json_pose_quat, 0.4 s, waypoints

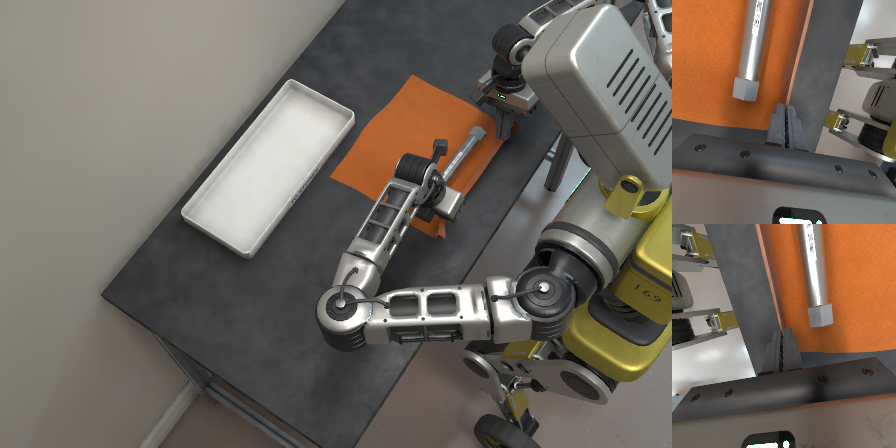R 325 -139 41, -19 25 -95, 98 5 -18, 2. L 314 78 40, -16 -26 -95, -98 -6 19, 2. Base. Camera -36 708 1481, 31 -30 -90, -78 -62 -6
{"right": {"position": [0.325, -0.139, 0.041], "rotation": [0.157, -0.687, -0.709, -0.022], "gripper": 0.002}, "left": {"position": [0.314, 0.078, 0.040], "rotation": [0.155, 0.727, -0.668, 0.030], "gripper": 0.002}, "base": [0.000, 0.000, 0.000]}

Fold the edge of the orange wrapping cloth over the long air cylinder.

{"right": {"position": [0.377, -0.136, 0.050], "rotation": [0.255, -0.684, -0.678, 0.085], "gripper": 0.000}, "left": {"position": [0.365, 0.080, 0.051], "rotation": [0.258, 0.722, -0.637, -0.073], "gripper": 0.004}}
